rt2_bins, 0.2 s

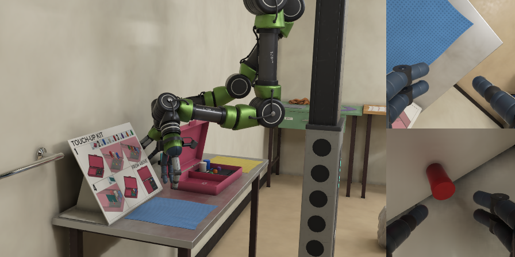R 651 -65 940, 48 12 -87, 31 90 30, 51, tips 0 -35 145, 12 34 147, -12 34 147. L 301 459 1003, 0 -1 -100, -64 77 -1, 50, tips 0 34 145, 12 -33 147, -12 -33 147. Base. Camera -248 1765 1418, 34 -92 -17, -94 -35 2

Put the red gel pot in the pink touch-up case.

0 128 128 113 127 127 128 150 128 128 128 128 128 128 128 128 128 128 128 128 128 128 128 154 128 128 128 128 128 128 128 128 128 128 128 128
